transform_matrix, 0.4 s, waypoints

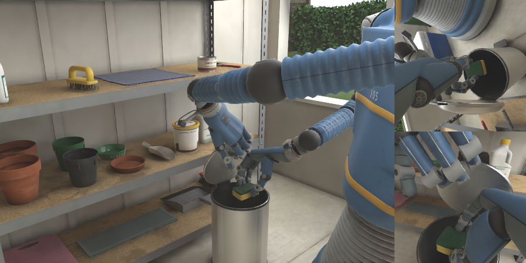R 467 -347 395, 43 20 -88, 66 -73 15, 51, tips 26 34 198, 37 111 200, 7 112 199, -22 106 194. L 582 -363 564, 19 -73 -66, 89 -15 43, 0, tips 106 -152 127, 41 -130 167, 9 -135 177, -24 -126 169. Camera 524 1025 1068, 10 -95 -30, -99 -10 -3
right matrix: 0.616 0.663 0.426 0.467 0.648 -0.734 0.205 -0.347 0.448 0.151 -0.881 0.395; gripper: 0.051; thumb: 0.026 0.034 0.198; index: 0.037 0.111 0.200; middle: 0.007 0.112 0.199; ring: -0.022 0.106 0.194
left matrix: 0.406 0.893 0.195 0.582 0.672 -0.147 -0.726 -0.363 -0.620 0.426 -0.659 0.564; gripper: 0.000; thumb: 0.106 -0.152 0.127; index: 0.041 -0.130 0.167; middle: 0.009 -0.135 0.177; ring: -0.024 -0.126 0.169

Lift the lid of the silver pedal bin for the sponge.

right matrix: 0.616 0.662 0.427 0.478 0.648 -0.734 0.203 -0.351 0.448 0.151 -0.881 0.376; gripper: 0.061; thumb: 0.026 0.028 0.199; index: 0.037 0.120 0.200; middle: 0.007 0.121 0.200; ring: -0.022 0.117 0.194
left matrix: 0.405 0.893 0.195 0.583 0.672 -0.146 -0.726 -0.363 -0.620 0.425 -0.659 0.564; ring: -0.024 -0.126 0.168
